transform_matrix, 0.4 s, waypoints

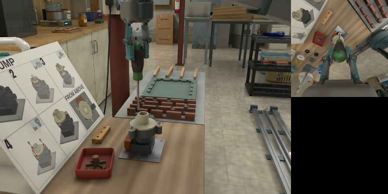R 849 346 265, 0 0 -100, -70 -71 0, 32. Base. Camera 678 1035 407, 20 -92 -35, -98 -21 0
matrix: 0.710 -0.704 -0.003 0.849 -0.704 -0.710 0.001 0.346 -0.002 0.002 -1.000 0.265; gripper: 0.032
base: 0.000 0.000 0.000

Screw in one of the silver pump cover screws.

matrix: 0.706 -0.708 0.000 0.848 -0.708 -0.706 0.002 0.345 -0.001 -0.001 -1.000 0.259; gripper: 0.000
